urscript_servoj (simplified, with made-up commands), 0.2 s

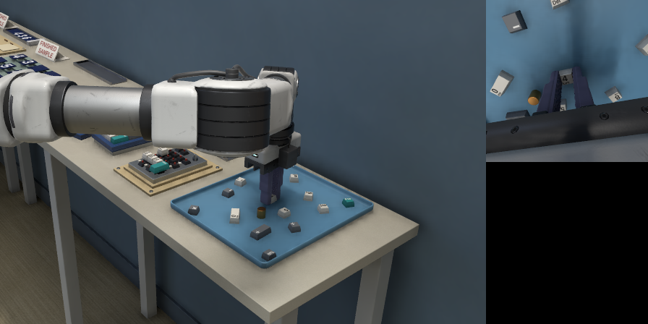R joints 42 94 -103 98 -88 76 -56, 760 52 18, 0 1 -100, 93 36 0, 17. Torso joints 627. Base. Camera 225 -798 593, 43 78 -45, 88 -47 3
servoj([0.7365, 1.6359, -1.7953, 1.7052, -1.5298, 1.3345, -0.9798])
rq_move(215)
set_torso([0.627])
set_base([0.000, 0.000, 0.0000])

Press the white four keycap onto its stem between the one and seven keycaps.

servoj([0.7383, 1.6743, -1.7608, 1.7228, -1.4919, 1.3687, -0.9436])
rq_move(224)
